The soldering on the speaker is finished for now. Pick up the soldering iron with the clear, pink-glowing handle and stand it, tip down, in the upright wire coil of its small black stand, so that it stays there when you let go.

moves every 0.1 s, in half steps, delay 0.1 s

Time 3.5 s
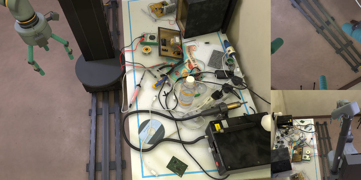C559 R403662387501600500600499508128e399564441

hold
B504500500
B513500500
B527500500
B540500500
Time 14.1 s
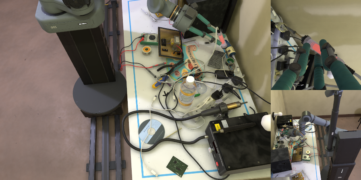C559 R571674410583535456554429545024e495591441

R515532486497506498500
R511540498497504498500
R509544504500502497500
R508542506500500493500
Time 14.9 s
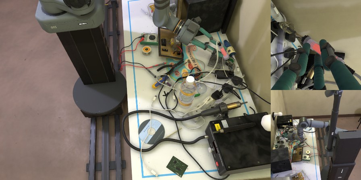C559 R575690408583529452551426544024e502611442

R502520501500500493500
R500516500
R500512500501500496500
R500506500
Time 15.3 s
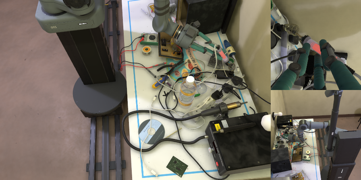C559 R575694408584526452548424543024e503617442

hold
hold
R500500500500500500540
R500500500500500500540
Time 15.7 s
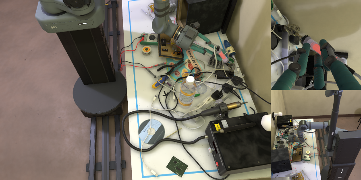C559 R575694408584525453547423543025e503618442

R500500500500500500540
R500500500500500500540
R500500500500500500537
hold
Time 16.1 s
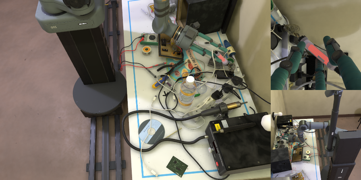C559 R576694408584525453547423543054e503618442

hold
hold
hold
hold
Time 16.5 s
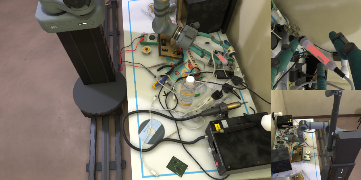C559 R575694408584525453547423543074e503618442

R497500500
R486502509
R473502520
R454500533
R438500539
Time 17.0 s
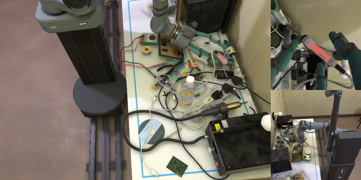C559 R572695410584525453547423543074e502617444

R428498539
R428494535
R441494527
R458494517
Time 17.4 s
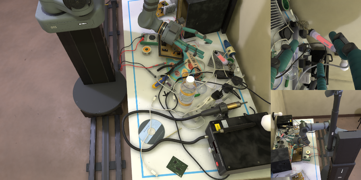C559 R556694419585526453547423543074e499616456

R478498506
hold
R500500500
hold
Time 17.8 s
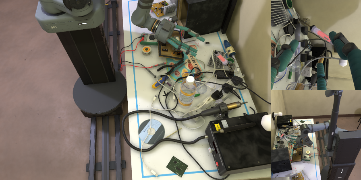C559 R552693420584525453547423543074e498617458

hold
R500500500
hold
hold
